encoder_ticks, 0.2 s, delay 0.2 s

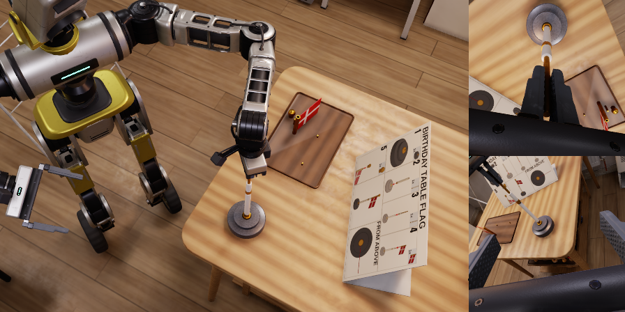R joints 29 74 -17 136 -87 43 15, 400 -147 408, 52 75 -40, 70 -65 -30, 110. L joints 93 47 -82 86 -89 100 -67, 499 262 322, 0 0 -100, -96 29 0, 7. Torso joints 463. Camera 982 -79 1434, -42 26 -87, 51 86 1
2374,2887,1858,3597,1059,2535,2220,110,3105,2583,1113,3026,1039,3185,1282,7,463

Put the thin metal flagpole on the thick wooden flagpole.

2376,2885,1857,3597,1058,2537,2221,110,3092,2587,1127,3031,1032,3189,640,0,462
